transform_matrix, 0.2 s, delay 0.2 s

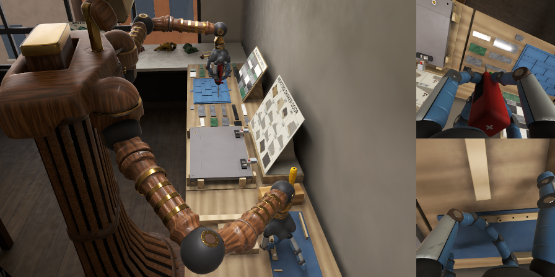R 591 -394 37, 0 0 -100, 88 47 0, 5, tips 0 -12 163, 137 0 165, 0 12 163, -138 0 164. L 618 641 290, 0 1 -100, -83 56 1, 35, tips 0 30 176, 26 -1 176, -2 -25 176, -29 1 176. Base. Camera 181 -1121 1097, 17 80 -57, 98 -21 -1
right matrix: -0.473 0.881 0.001 0.591 0.881 0.473 -0.004 -0.394 -0.004 0.000 -1.000 0.037; gripper: 0.005; thumb: 0.000 -0.012 0.163; index: 0.137 0.000 0.165; middle: 0.000 0.012 0.163; ring: -0.138 0.000 0.164
left matrix: -0.562 -0.827 -0.004 0.618 -0.827 0.562 0.014 0.641 -0.010 0.012 -1.000 0.290; gripper: 0.035; thumb: 0.000 0.030 0.176; index: 0.026 -0.001 0.176; middle: -0.002 -0.025 0.176; ring: -0.029 0.001 0.176
base: 0.000 0.000 0.000

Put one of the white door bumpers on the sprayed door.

right matrix: -0.511 0.859 -0.002 0.573 0.859 0.511 -0.001 -0.362 0.000 -0.002 -1.000 0.065; gripper: 0.000; thumb: 0.000 -0.011 0.162; middle: 0.000 0.010 0.162; ring: -0.137 0.000 0.164
left matrix: -0.562 -0.827 -0.004 0.618 -0.827 0.562 0.015 0.641 -0.010 0.011 -1.000 0.291; gripper: 0.021; thumb: -0.001 0.007 0.163; index: -0.007 0.001 0.155; middle: -0.002 0.005 0.158; ring: 0.004 0.001 0.155
